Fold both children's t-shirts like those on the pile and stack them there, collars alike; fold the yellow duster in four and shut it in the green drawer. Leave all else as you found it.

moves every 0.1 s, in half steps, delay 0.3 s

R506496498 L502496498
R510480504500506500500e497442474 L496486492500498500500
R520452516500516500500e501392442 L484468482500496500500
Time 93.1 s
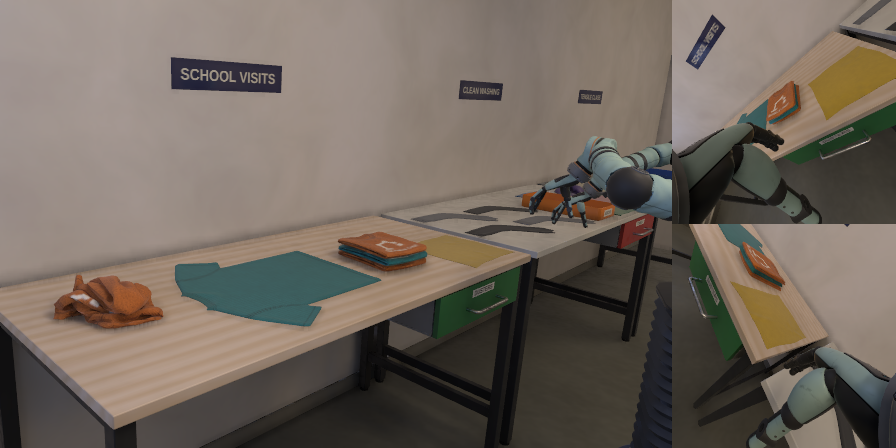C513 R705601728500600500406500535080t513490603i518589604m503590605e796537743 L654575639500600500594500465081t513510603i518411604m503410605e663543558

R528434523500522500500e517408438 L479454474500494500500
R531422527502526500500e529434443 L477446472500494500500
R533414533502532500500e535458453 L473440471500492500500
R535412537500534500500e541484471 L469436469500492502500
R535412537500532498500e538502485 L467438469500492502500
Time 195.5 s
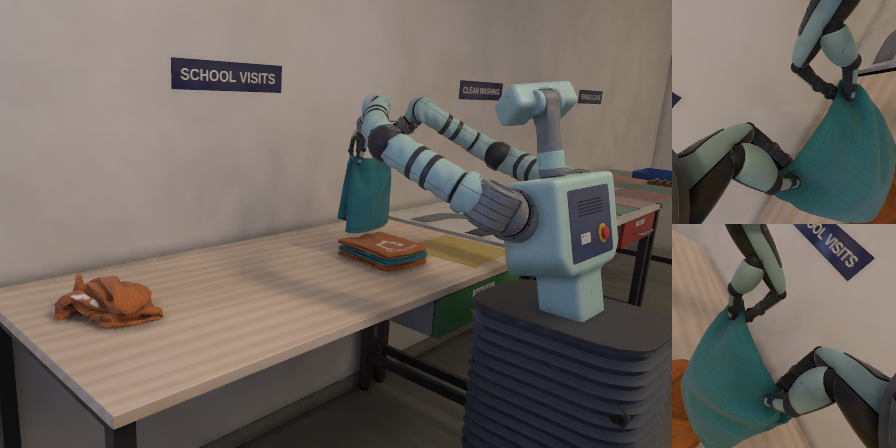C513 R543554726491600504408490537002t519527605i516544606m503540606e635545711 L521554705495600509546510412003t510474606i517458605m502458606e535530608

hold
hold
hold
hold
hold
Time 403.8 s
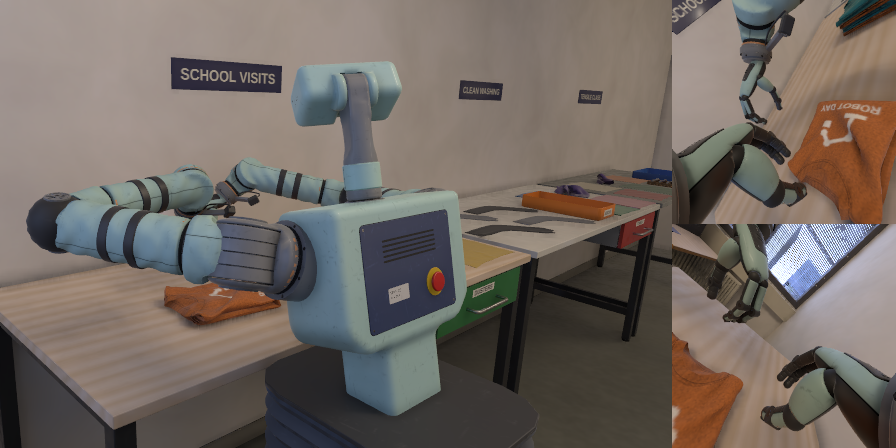C513 R421592597477596487417473452036t513515604i518563605m504564605e521566607 L429592560496600506535507407036t512485604i518437605m503437605e398554473

R535492539498504502500 L525490533508472504500
R533492539500504500500 L525492533508470504500
R533490539500504500500 L525492533510470504500
R535492537498504502500 L525492533508470504500
R537496533500504502500e528498509 L527496533506470504500
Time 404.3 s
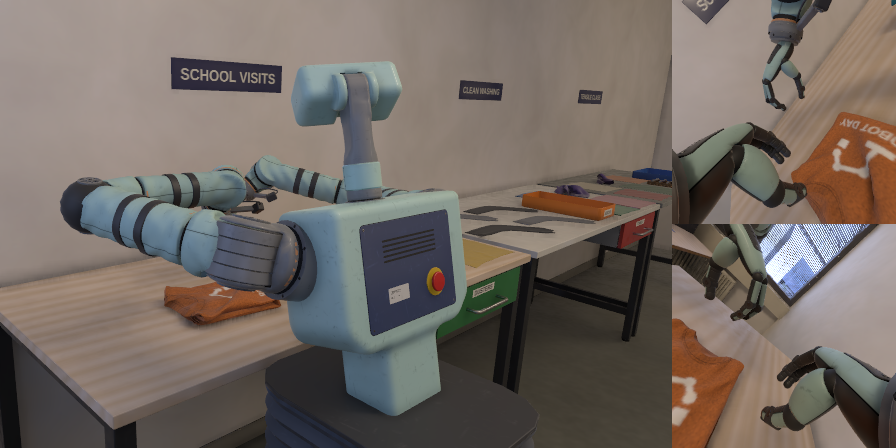C513 R429590607475596487415472455036t513515604i518563605m504564605e529567610 L434590569490599512558515420036t512485604i518437605m503436605e402551486

R537498529500506500500 L531498531504472506500
R537498527500506500500 L533498531504472506500
R538498525500504500500 L533500531506472506500
R538500525500504500500 L531500531506472506500
R538500525500506498500 L529498531504472506500
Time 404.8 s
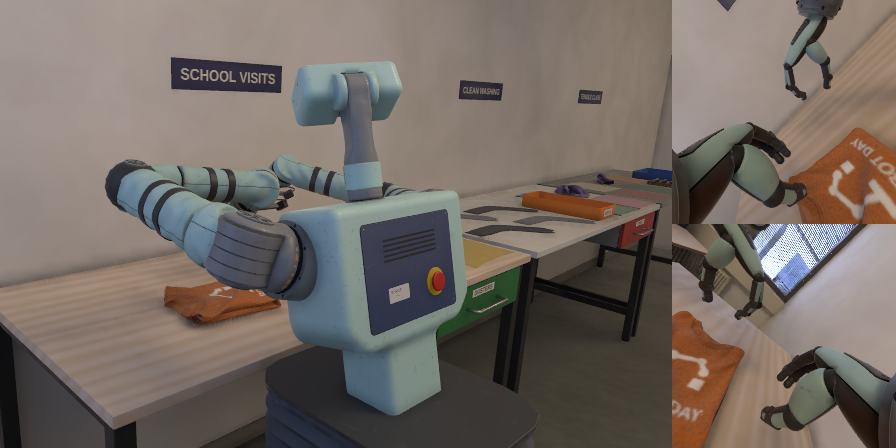C513 R440590618473596488413470460036t513515604i518563605m504564605e540567614 L442590580481597513579523443036t512485604i518437605m503436605e417544507

R538500525500506498500 L531498531504472506500
R536498523500504500500 L529498527504474506500e567502543
R522498512 L518498514502484504500
hold
R498496496
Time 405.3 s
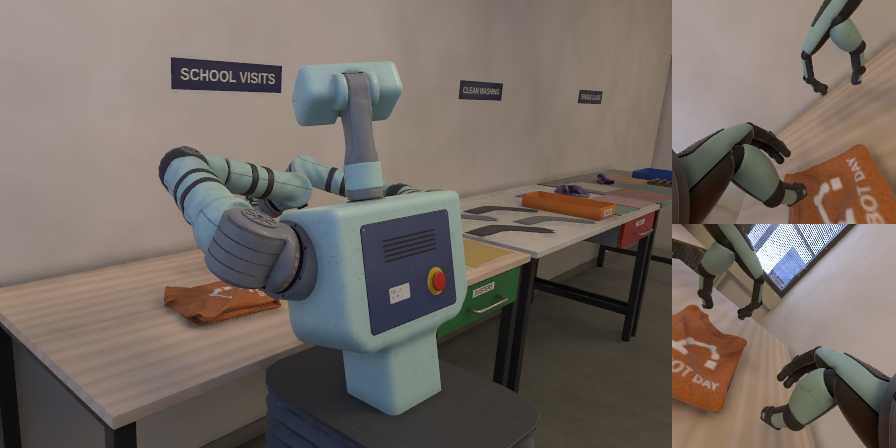C513 R450591626473596489412471464036t513515604i518563605m504564605e547567615 L450591589473596511589529464036t512485604i518437605m503436605e433540519

hold
hold
R502496498
R500496498 L502496496
hold
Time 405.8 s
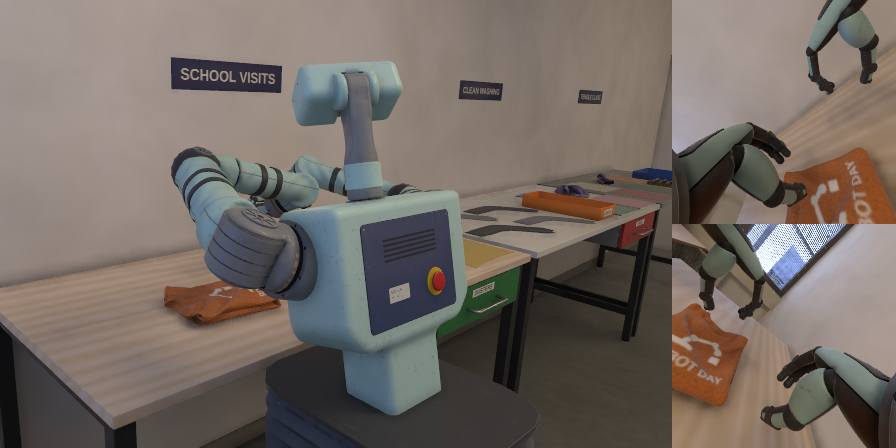C513 R451591627473596489411471464036t513515604i518563605m504564605e549567615 L451591590472595510590530469036t512485604i518437605m503436605e438540522

R498496496
hold
hold
hold
B499498502
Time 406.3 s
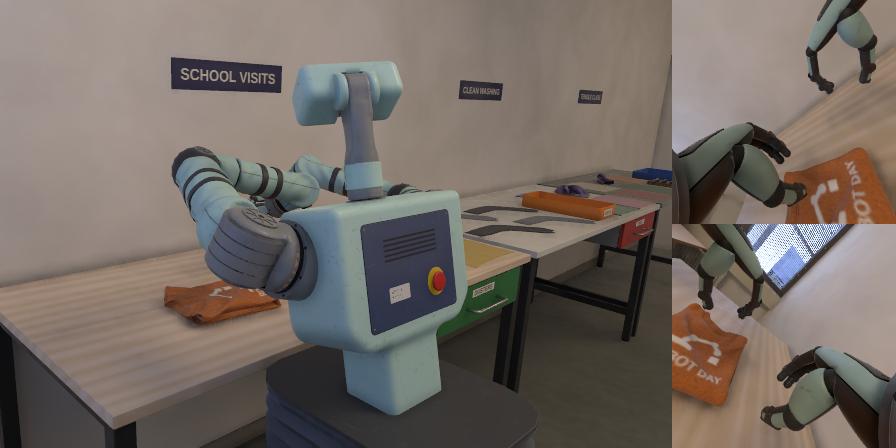C513 R451591627473596489411471464036t513515604i518563605m504564605e549567615 L451591590472595510590530469036t512485604i518437605m503436605e438540522

B497493507
L502496496 B494485514
B490476521
B487468528
B485461535
R504498500 B483454540
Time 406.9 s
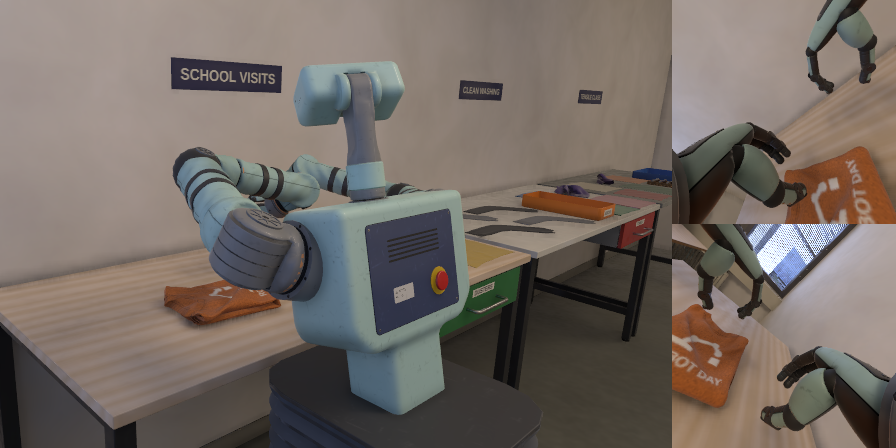C513 R450591626473596488412471462036t513515604i518563605m504564605e550567617 L451591589472595509591530471036t512485604i518437605m503436605e440540521

B481449545
B479445549
B478440553
B477438554
B477437555
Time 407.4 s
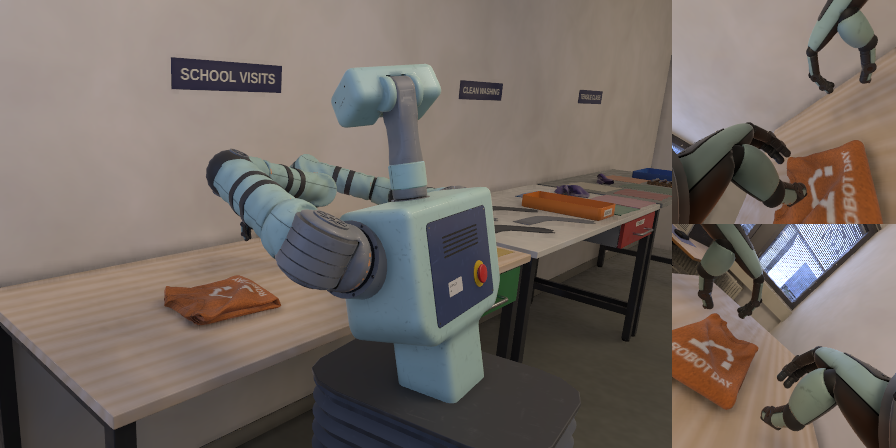C513 R453591625475596485419471450036t513515604i518563605m504564605e552567629 L459591588471595505594530484036t512485604i518437605m503436605e457540519

B477437556
B477438555
B478439553
R500496496 B479442551
B480447547
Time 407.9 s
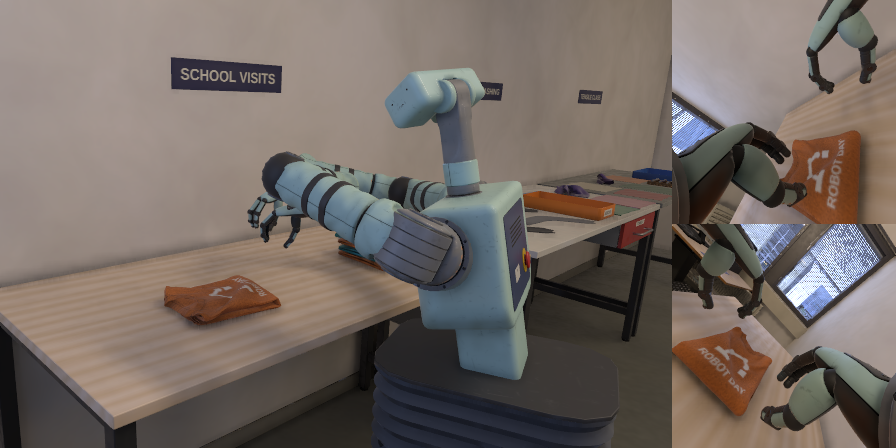C513 R457591623479596480431471434036t513515604i518563605m504564605e553567647 L471591588470595499595530504036t512485604i518437605m503436605e483540520

B482453542
L500496494502500500500 B484459537
B487466530
B489473524
B492481517
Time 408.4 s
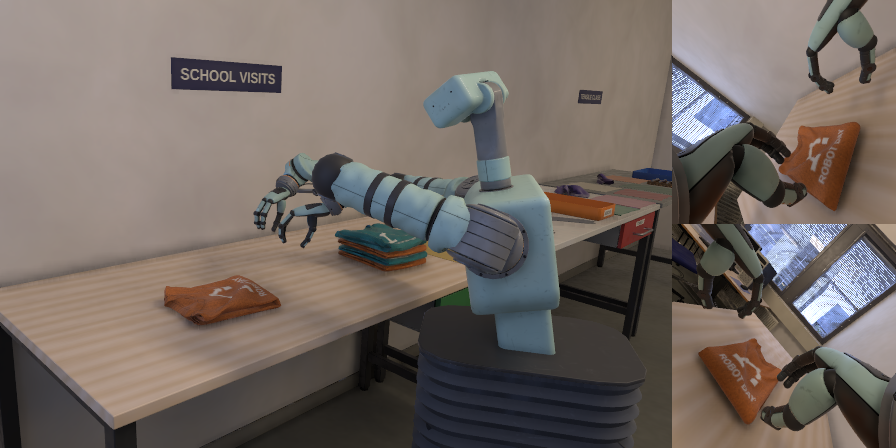C513 R461591622483596476445470422036t513515604i518563605m504564605e549567663 L481591590471595493593530522036t512485604i518437605m503436605e506540525

B496489510
hold
hold
hold
hold
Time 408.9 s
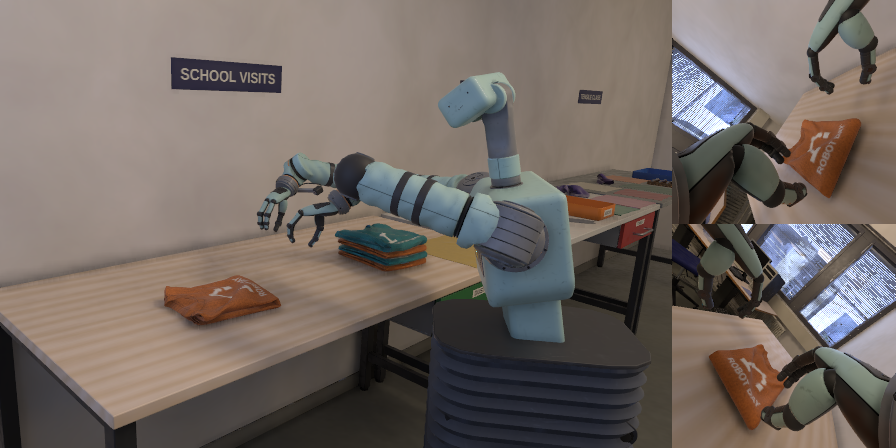C513 R462591621485596475451470418036t513515604i518563605m504564605e547567670 L485591592471595491591530530036t512485604i518437605m503436605e515540529

hold
R490522492494500504500 L486522500498498508500
R472546479488500508500 L468546497496496514500
R466556477486500510500 L462556495494496516500
R468554477486500510500 L462556497494498516500
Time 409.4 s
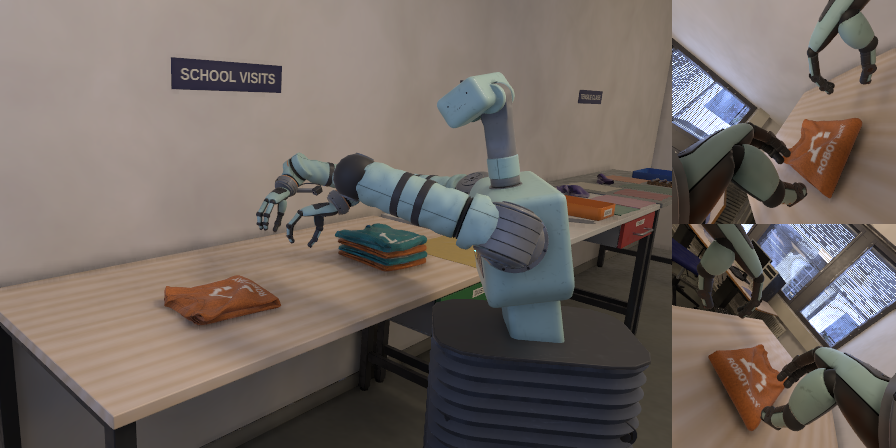C513 R462591621485596475451471418036t513515604i518563605m504564605e547567671 L485591591471595491591530530036t512485604i518437605m503436605e515540529

R470554477486500510500 L464554497494498516500
R474548479486500510500 L468548497496496516500
R486528486 L482528498498498512500
R498508494498502502500
hold
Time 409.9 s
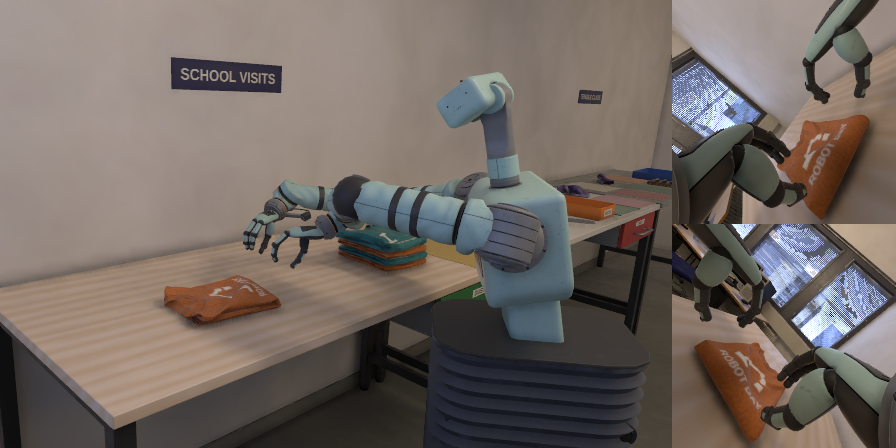C513 R452607615477589461455455423036t513515604i518563605m504564605e542583660 L473607591458589484584545531036t512485604i518437605m503436605e516555535

hold
R502496498
hold
L500498496
L500498496
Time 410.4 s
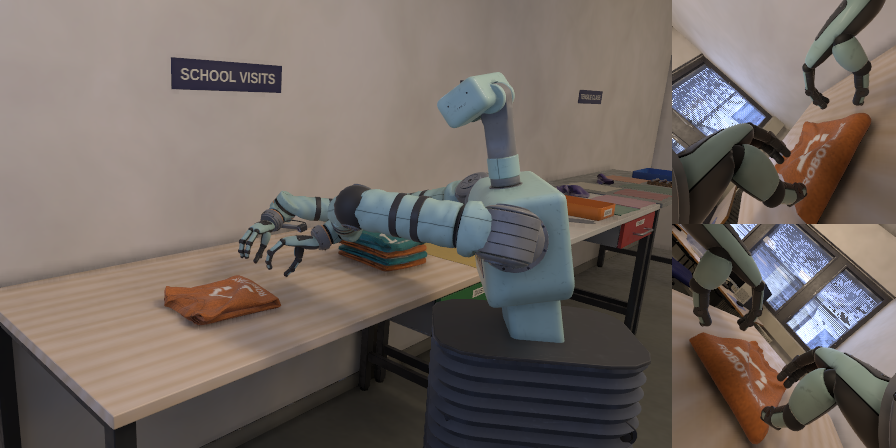C513 R451610614476588459456452424036t513515604i518563605m504564605e542585660 L471609591455588483582548531036t512485604i518437605m503436605e516556536

hold
hold
R500518494498500502500 L500520494500500502500
R498542492496500504500 L498544492498500504500
R498552490494498504500 L496552492498500506500
